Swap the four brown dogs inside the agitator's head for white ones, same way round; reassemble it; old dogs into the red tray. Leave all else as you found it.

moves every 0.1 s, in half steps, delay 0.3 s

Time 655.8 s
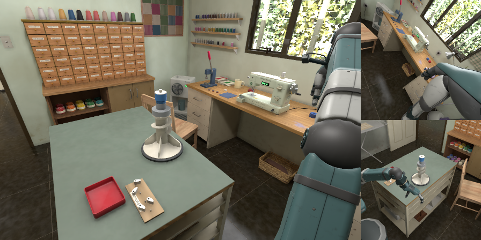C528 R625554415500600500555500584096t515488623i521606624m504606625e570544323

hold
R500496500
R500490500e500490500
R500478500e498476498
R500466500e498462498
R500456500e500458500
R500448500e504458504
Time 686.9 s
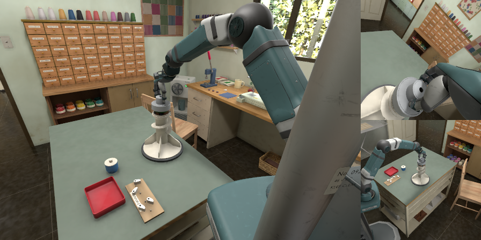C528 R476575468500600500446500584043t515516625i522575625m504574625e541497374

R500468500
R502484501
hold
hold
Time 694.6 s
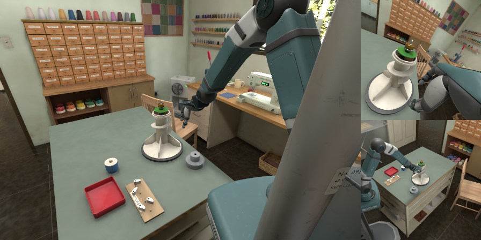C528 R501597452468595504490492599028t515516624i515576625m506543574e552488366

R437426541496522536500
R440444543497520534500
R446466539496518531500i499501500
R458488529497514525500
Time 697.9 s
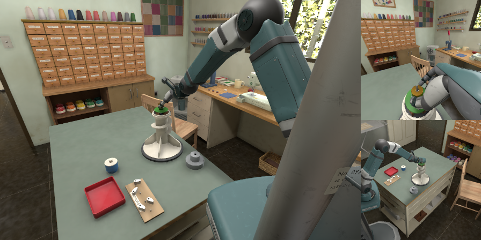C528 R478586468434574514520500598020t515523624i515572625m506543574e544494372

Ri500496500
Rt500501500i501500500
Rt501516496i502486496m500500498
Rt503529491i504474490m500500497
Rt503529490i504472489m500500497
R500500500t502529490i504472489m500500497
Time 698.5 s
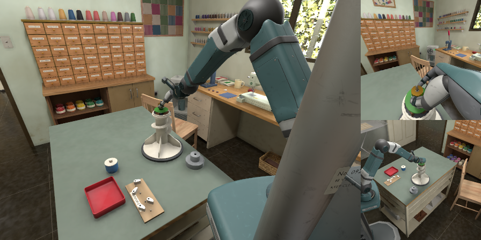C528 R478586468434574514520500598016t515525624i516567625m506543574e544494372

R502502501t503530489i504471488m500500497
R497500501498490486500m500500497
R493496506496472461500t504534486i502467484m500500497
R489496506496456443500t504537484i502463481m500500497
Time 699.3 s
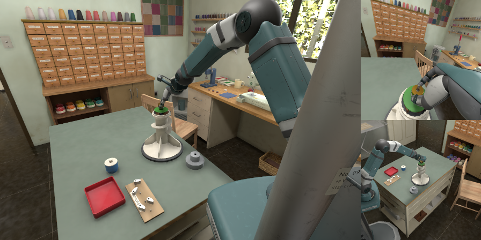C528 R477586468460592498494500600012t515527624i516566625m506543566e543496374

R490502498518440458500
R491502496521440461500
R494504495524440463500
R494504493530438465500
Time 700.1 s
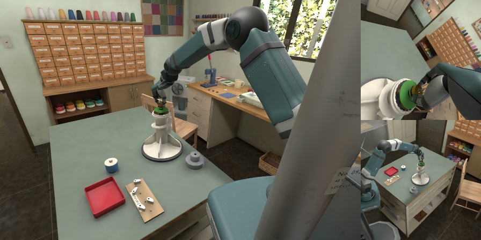C528 R476585467515597520421500561013t515527624i516565625m506544563e539499375

hold
hold
hold
R500504496514484493500
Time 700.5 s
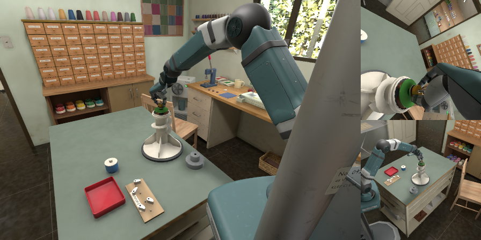C528 R476585467517594529415500552013t515527624i516565625m506544563e539498374

R501506494526470486500
R501504494521476488500t507539482m500501499
R501504498509490495500
hold
hold
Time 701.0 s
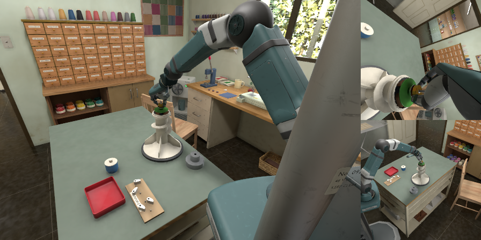C528 R476586467518589543408500540013t515527624i516565625m506545563e539497372

hold
Rt503521493i502481493
R502502501497502501500t500501500i500499500
R506500505491512505500t500498500i500502500
R513498510482522509500t500496500i501504500
R516496512480526510500t500489500i500510500m500499503
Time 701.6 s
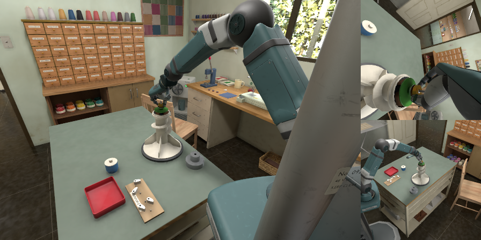C528 R476586467518588543408500539014t515527624i515565625m506545563e539496372

R519496511481526511500t500478500i500524500m500499506
R519496507483528512500t500475500i500534498
R519498502483528512500t500482500i500519500m500500506
R520498500485526513500i500505500m500500506
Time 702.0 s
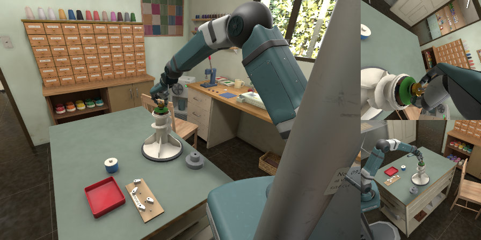C528 R478585468519593530414500551025t515519624i516574625m506545564e540498374

R521498499485526513500i500496501
R520498496487526514500
R519500491488526512500m500500501
R519500489490524513500
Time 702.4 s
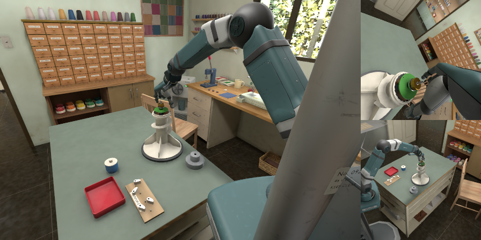C528 R482585468514598516426500567058t515498624i516598625m506544572e541497375

R518500486490524513500i499499500
R515500483490524513500
R513500482490522513500
R505500480494512508500
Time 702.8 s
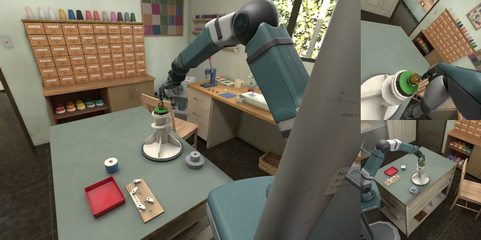C528 R485585466507600506439500579058t515497624i516596625m506544574e544495373

R492498485
R475500493500496500500
R461500499500494500500
R458500487500492500500i502500500
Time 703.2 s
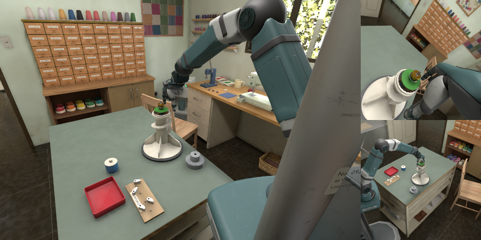C528 R487585462500600500449500586058t515497624i515596625m506544574e545493371

R465500466500492500500
R489500453500494500500
R511498452500496500500i502495501
R533498467500500500500i501494501
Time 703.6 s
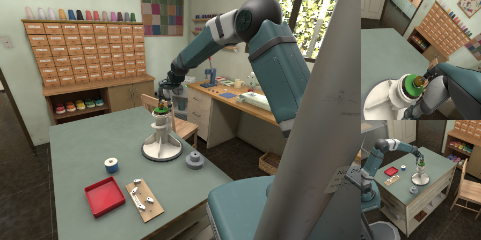C528 R480585460500600500446500584059t515497624i514599625m506544574e542494371

R545498488500504500500i499494501
R542500515500508500500i498496501
R530502536498508499500
R507502547i498501500
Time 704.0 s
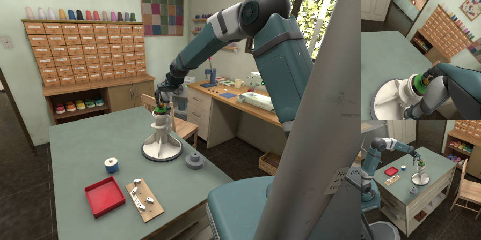C528 R483585452500600500445500583058t515497624i518596625m506544574e546490366

R485500546i499505499
R466500530502498501500i500508499
R453498507502494501500i501508499
R455498479500492500500i502506499
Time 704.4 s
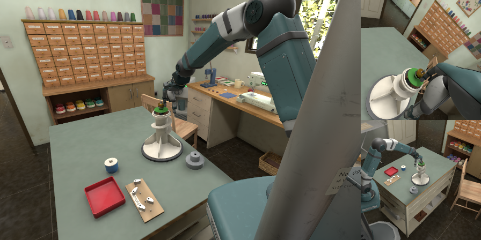C528 R487585459500600500448500586054t515497624i514588626m506544574e545493370

R470498460500492500500
R498500453500494500500i502499500
R519498456i501496501
R536498475500502500500i500494501
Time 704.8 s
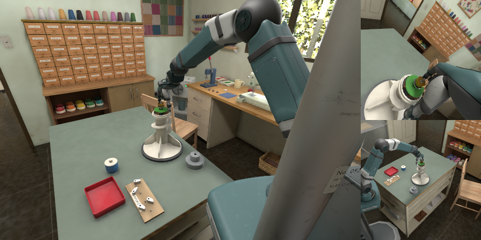C528 R479585460500600500446500584060t515497624i514600624m506544574e542494370

R546498497500506500500i499494501
R542500524500508500500i498495501
R526502543500508500500
R499500548i497501500
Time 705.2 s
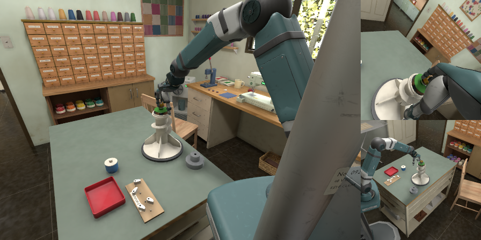C528 R483585452500600500445500583058t515497624i518597625m506544574e546490366

R478500543i498506499
R459500525500496500500i499508499
R452500499500492500500i501508499
R460498472500492500500i503505499
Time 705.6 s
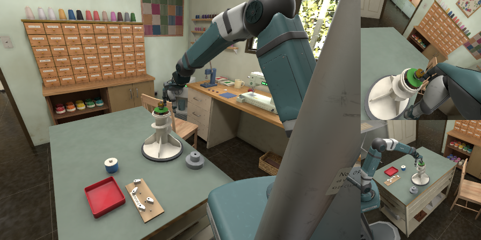C528 R487585460500600500448500586054t515497624i514589626m506544574e545493370

R478498457500492500500i503501500
R504498453i503498501
R525498461500500500500i501495501
R540498481500506500500i500493501
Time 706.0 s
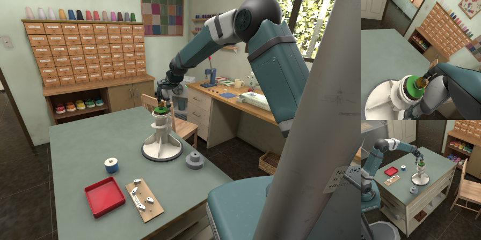C528 R479585459500600500445500584061t515497624i514602624m506544574e542493370

R546500506500508500500i498493501
R537500530500508500500i498496501
R518500546500508500500i497499500
R491500547500504500500i498502500
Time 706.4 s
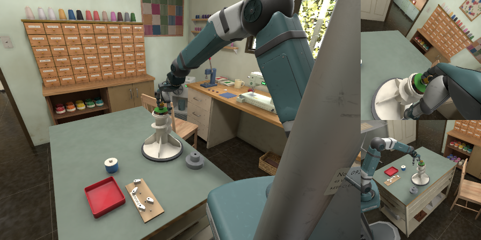C528 R484584452500600500445500584058t515497624i518596625m506544574e546490366

R473500543500500500500i498506499
R476500533i500508499
R485500522500500500500i502507499
R497500512
